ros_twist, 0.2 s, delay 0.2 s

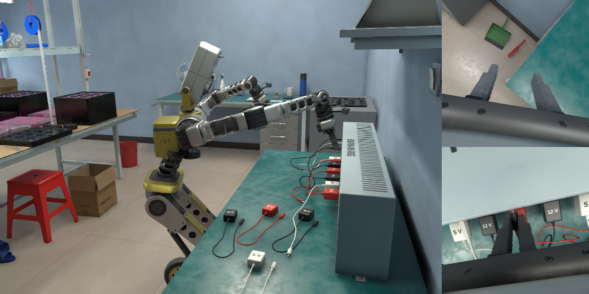R 654 -226 174, 34 -11 -93, -30 -95 0, 11. L 449 353 207, 54 11 -84, 20 -98 0, 54. Base. Camera 216 -1741 605, -2 96 -27, 100 2 -3

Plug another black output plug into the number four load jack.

right_twist: {linear: {x: 0.027, y: -0.012, z: 0.000}, angular: {x: 0.00, y: 0.00, z: 0.00}}
right_gripper: {position: 0.000}
left_twist: {linear: {x: 0.000, y: 0.000, z: 0.000}, angular: {x: 0.00, y: 0.00, z: 0.00}}
left_gripper: {position: 0.054}
cmd_vel: {linear: {x: 0.000, y: 0.000}, angular: {z: 0.00}}
